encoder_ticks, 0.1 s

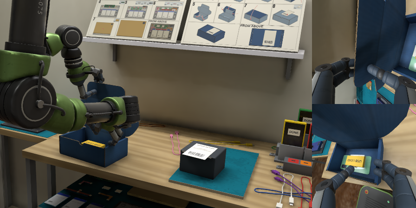R joints -1 -17 99 72 -76 47, 429 -52 921, 51 46 -73, 31 -89 -35, 44, tips 0 -31 146, 12 31 147, -12 29 146. L joints -23 -3 116 -2 -102 23, 530 76 1047, 78 -2 -63, -63 -4 -78, 12, tips 0 16 130, 12 -14 131, -12 -13 131. Torso joints 774. Base. Camera -382 -788 1308, 81 53 -24, 56 -83 5
2040,1850,3174,2866,1189,2581,44,0,-31,146,12,31,147,-12,29,146,1784,2016,3372,2024,882,2312,12,0,16,130,12,-14,131,-12,-13,131,774,0,0,2048

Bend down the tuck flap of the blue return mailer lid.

2040,1851,3168,2868,1188,2580,48,0,-32,146,12,31,147,-12,36,148,1762,1971,3390,1991,966,2327,0,0,0,120,12,-3,125,-12,-3,125,774,0,0,2048
